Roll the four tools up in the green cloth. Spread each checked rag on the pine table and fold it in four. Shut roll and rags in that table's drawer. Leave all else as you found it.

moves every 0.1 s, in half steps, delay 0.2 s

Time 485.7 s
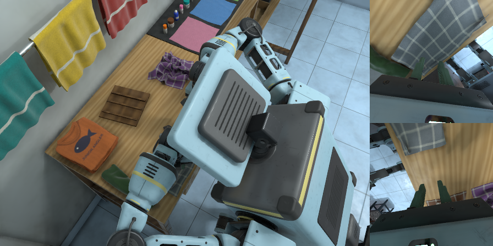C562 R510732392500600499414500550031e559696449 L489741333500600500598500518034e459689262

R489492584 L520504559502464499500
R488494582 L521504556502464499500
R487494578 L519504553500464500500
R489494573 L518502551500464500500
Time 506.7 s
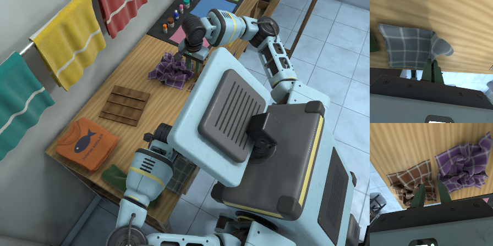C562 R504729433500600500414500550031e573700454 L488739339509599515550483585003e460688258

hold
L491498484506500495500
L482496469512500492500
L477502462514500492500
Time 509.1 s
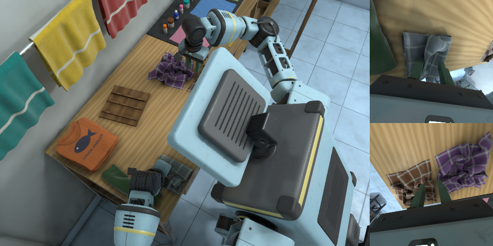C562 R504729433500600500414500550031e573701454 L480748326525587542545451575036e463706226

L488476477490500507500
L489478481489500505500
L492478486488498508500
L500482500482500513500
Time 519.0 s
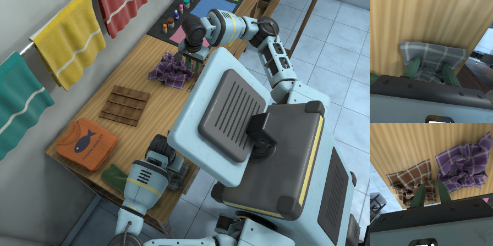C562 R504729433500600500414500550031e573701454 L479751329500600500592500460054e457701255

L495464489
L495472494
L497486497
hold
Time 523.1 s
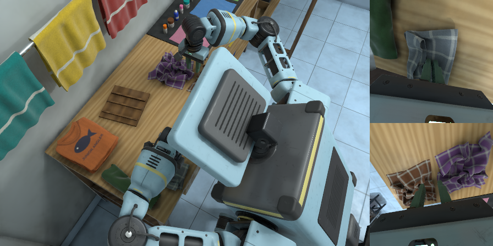C562 R504729433500600500414500550031e573700454 L481753327491598485547517587006e459690264

L499504498500500500506
L498504495505500496500
L497504493510500493514
L496504491510500493500
L494504492508500494508
L494504492507500497500
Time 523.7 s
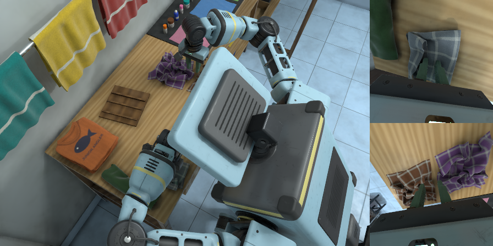C562 R504729433500600500414500550031e573700454 L480753326494599490547511587021e458692259

L496504491504500498508
L496504491501500497500
L494504492501502497508
L493504490502500499500
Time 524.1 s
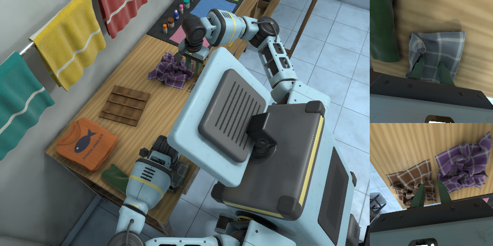C562 R504729433500600500414500550031e573700454 L479753325497600494547506588036e458693254

L496504491502500499508
L496504491
L496504491502500499508
L496504491
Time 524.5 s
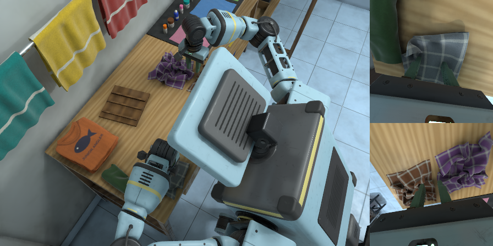C562 R504729433500600500414500550031e573700454 L478753323498600496548504588052e458694251

L496504491500500500508
L494502492
L494504492499500498508
L496504491
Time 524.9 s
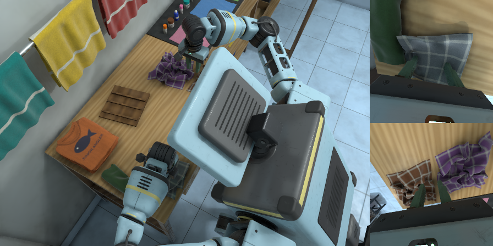C562 R504729433500600500414500550031e573700454 L477753321498600498548503588068e459695248

L496502491500500500508
L495502489
L494504492
hold
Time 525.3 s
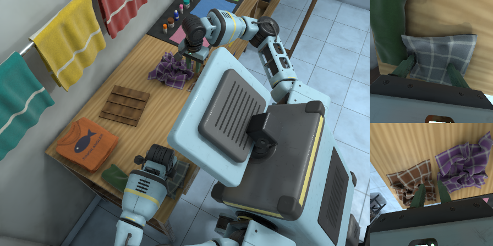C562 R504729433500600500414500550031e573700454 L477753319499600498547502588084e459695245

L498502496
hold
hold
L499486498
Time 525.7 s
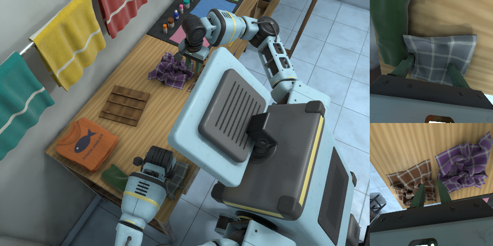C562 R504729433500600500414500550031e573700454 L476754319499600498548502588084e459696245

L499472498
L500464500e505476498
L502466504500500500493e506474504
L509478516496496502500
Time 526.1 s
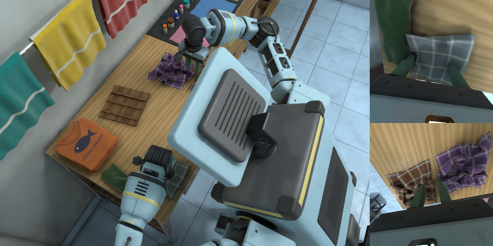C562 R504729433500600500414500550031e573701454 L476749318499600498547502588084e460693244

L520492530495490502493
L532500547493486503500
L538500555493486503493
L535500550493486503500
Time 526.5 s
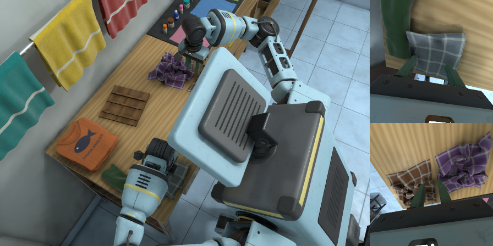C562 R504729433500600500414500550031e573700454 L480746325497600494542506591071e460689254

L527502536495488502493
L513508518496492502500
L502516505500496500493
L500524500
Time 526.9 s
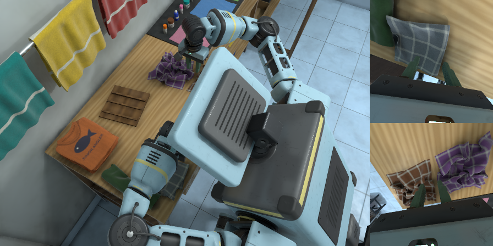C562 R504729433500600500414500550031e573700454 L486746333496599489534511593057e460687267

L499528498
L499526498e498508501
L500520500
L500510500
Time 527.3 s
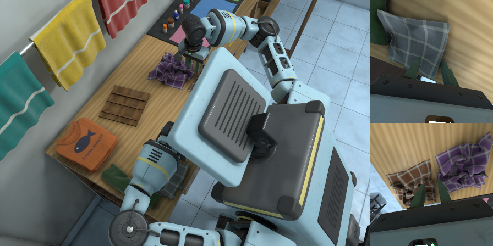C562 R504729433500600500414500550031e573700454 L486752333496599489533511594050e460689267

hold
hold
L502500504500502500495
L502500505
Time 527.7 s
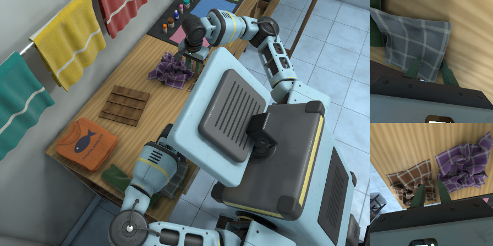C562 R504729433500600500414500550031e573700454 L486753333496599490533511594050e460690267

L503500507500500500495
L501500508500500500495
L501500508500500500495
L503500507500500500495
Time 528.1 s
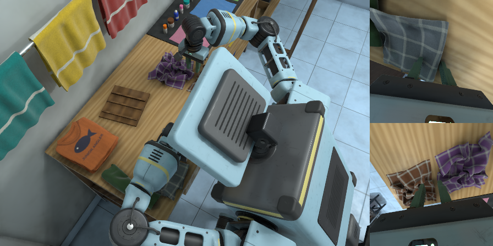C562 R504729433500600500414500550031e573700454 L486753334496599490534511594037e460690269

L503500507500500500495
L503498507500500500495
L503498507500500500495
L503500507500500500495
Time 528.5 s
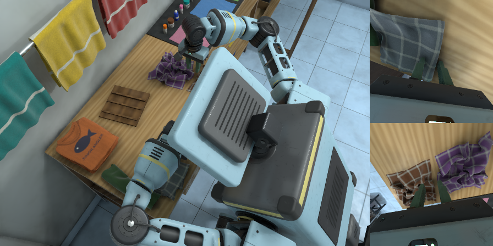C562 R504729433500600500414500550031e573700454 L487753336496599490534511594030e460690271

L504500509500500500495
L502500510500500500495
L501500506500500500495
L501500502500500500495
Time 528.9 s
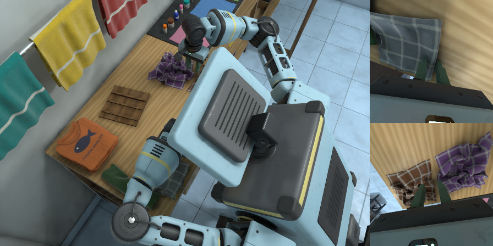C562 R504729433500600500414500550031e573700454 L487753338496599489534511594017e460690273

L500498500500500500495
L500498500500500500495
L500500500500500500497
L500500500500500500497
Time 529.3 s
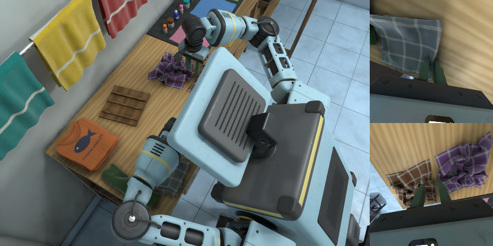C562 R504729433500600500414500550031e573700454 L487753338496599489534511594009e460690273

hold
L500500500500500500497
L499500498
L498492496502502499500
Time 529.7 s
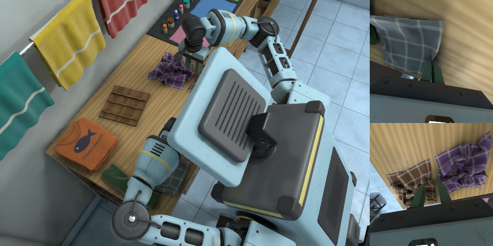C562 R504729433500600500414500550031e573700454 L487753338496599489534511594003e460690273

L495480494504504498505
L491464489505504498500
L487454486505504498500
L484448483506504499500e503478463
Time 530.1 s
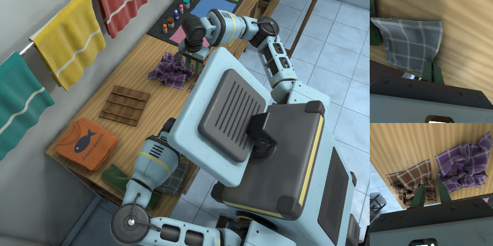C562 R504729433500600500414500550031e573700454 L486747336497600493536508593004e460689269

L482448479504504500500e504476461
L478448470504506498500e505482456
L471448465503506497500e505486452
L463444457503506497500
